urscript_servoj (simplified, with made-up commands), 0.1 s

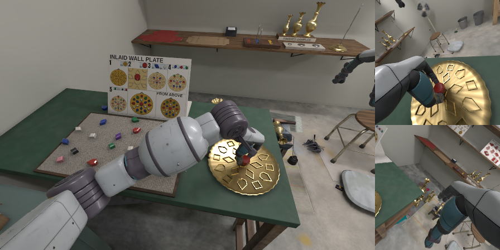R joints 55 91 -21 102 -95 64 -167, 643 -613 1140, 0 0 -100, 100 0 0, 119, tips 21 -13 152, 30 130 154, 6 130 155. L joints 77 8 -67 103 45 -76 16, 584 -270 902, -1 2 -100, -45 90 2, 18, tips 22 -32 153, 23 -84 155, 9 -56 79. Torso joints 467. Base. Camera 206 -9 1433, 74 -8 -67, -11 -99 0
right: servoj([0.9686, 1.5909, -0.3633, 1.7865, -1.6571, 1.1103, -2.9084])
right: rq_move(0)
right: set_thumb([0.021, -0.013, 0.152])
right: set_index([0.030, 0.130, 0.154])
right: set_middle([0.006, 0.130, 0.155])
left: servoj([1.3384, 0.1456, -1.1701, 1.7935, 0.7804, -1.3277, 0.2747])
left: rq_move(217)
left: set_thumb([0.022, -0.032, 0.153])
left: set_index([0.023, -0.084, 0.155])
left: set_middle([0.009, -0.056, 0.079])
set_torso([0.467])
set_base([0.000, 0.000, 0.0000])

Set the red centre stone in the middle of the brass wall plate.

left: rq_move(250)
left: set_thumb([0.023, -0.044, 0.151])
left: set_index([0.025, -0.072, 0.152])
